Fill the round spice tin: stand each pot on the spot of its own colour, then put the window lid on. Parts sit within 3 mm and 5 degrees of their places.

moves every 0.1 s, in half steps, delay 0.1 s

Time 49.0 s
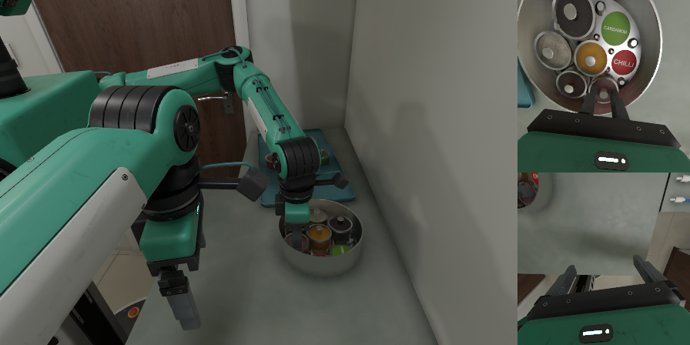C532 R472579309499600500511500401110e440542223 L511621364500600500490500400031e480541448

L497496501
L497478501
L498456506
L496436526
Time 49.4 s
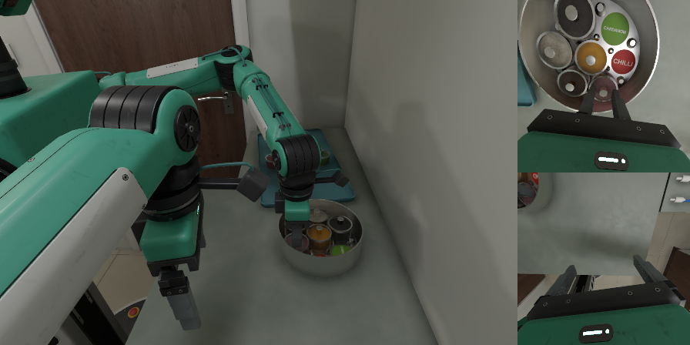C532 R472579309499600500511500401110e440542223 L511618364499600500490500400031e480541448

L493432551
L492450581e479466569
L491476600
L489492610
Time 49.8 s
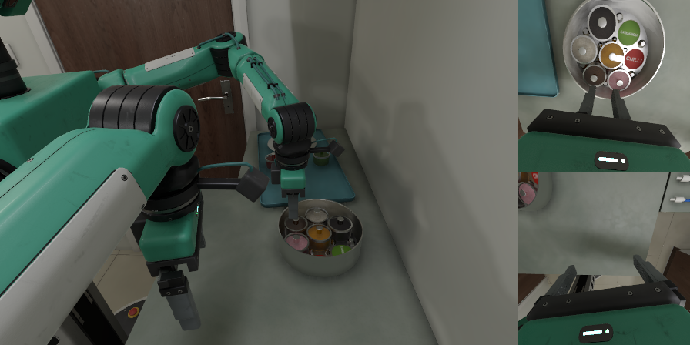C532 R472579309499600500511500401110e440542223 L511607376500600500490500400031e477533458

L489498610500500500500
L489500610e463502589
L487500609e458500585
L487500609e452498584
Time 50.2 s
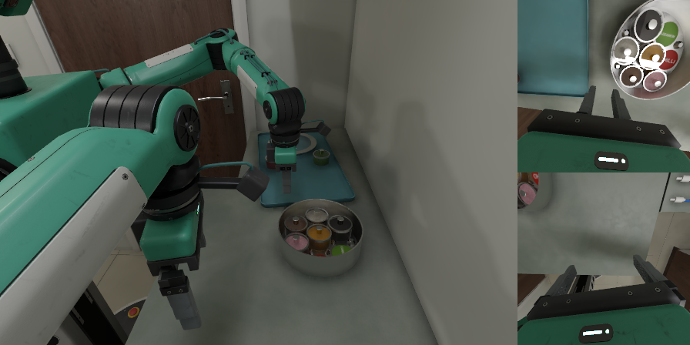C532 R472579309499600500511500401110e440542223 L509607399500600500490500400031e470533478

L489500612e450504579
L490498612e446506578
L489500612e444508572
L487500609e441508569
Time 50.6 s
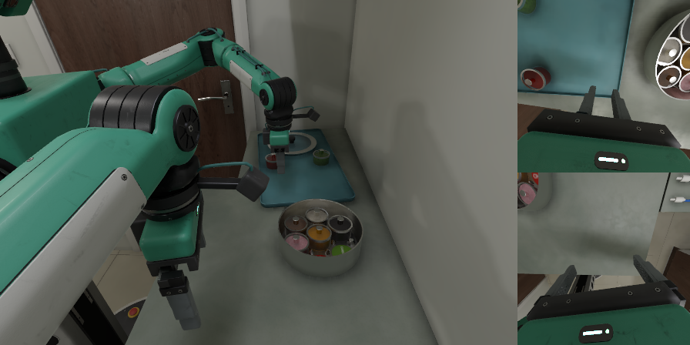C532 R472579309499600500511500401110e440542223 L507607419500600500490500400031e459533496

L487500609e438510566
L489500610e438512560
L489502610e438514555
L488510601e443516546
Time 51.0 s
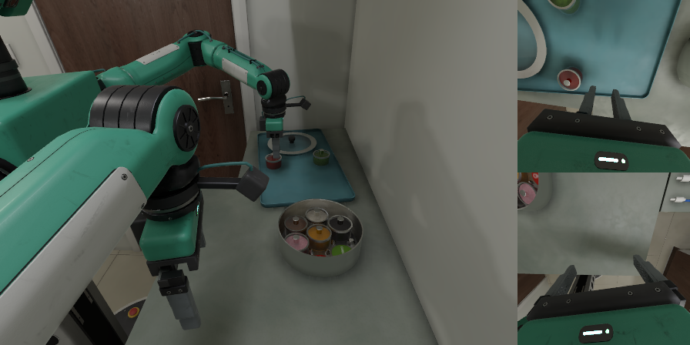C532 R472579309499600500511500401110e440542223 L505608445500600499490499400031e445535511

L490516591e454518536
L493522568e466516526
L493526545
L495526524
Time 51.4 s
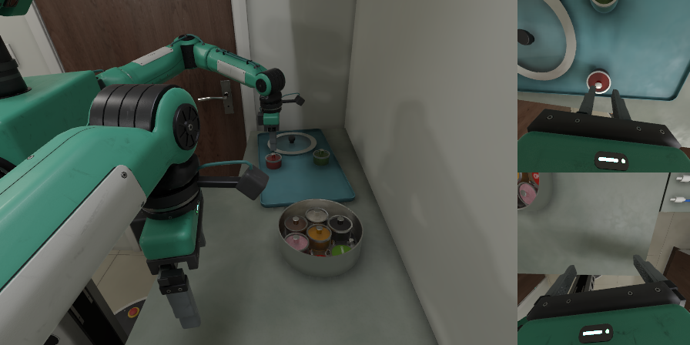C532 R472579309499600500511500401110e440542223 L504612462500600499490499400031e434538520

L497520512
L499514504
L497510501
L498504499
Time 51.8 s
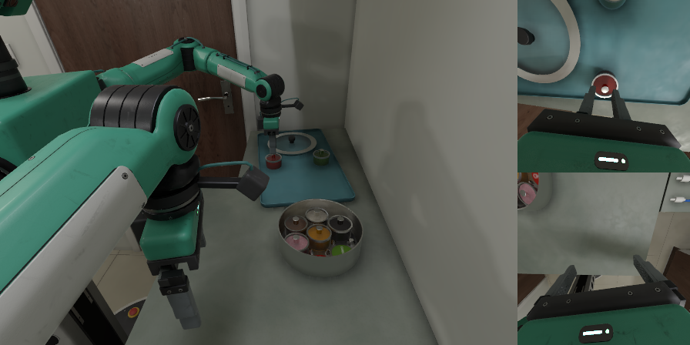C532 R472579309499600500511500401110e440542223 L503616465500600500490500400031e433540521

hold
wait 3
L499498497
hold
hold
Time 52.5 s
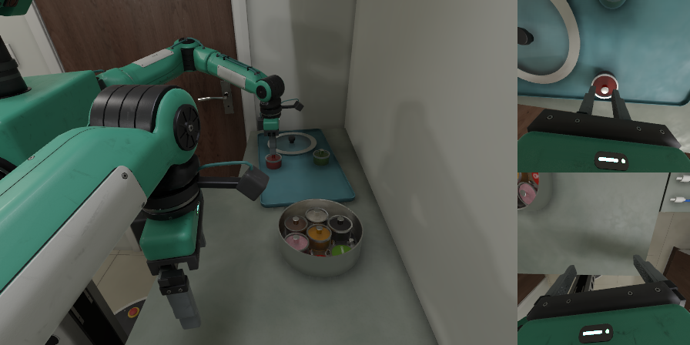C532 R472579309499600500511500401110e440542223 L503617464500600500490500400031e433541521

hold
L499512497
L500522496
L497522497
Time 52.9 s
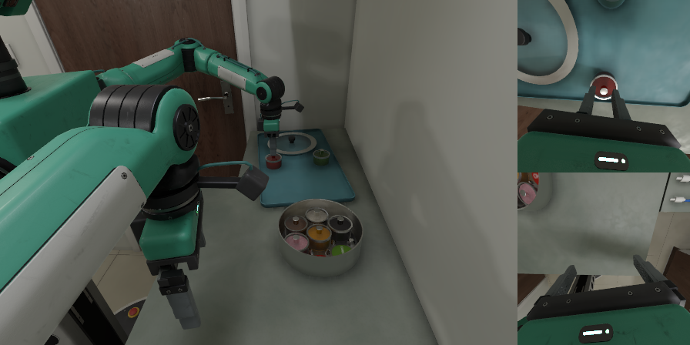C532 R472579309499600500511500401110e440542223 L504618464500600500490500400031e434541521

L496516499
L498508499
hold
hold
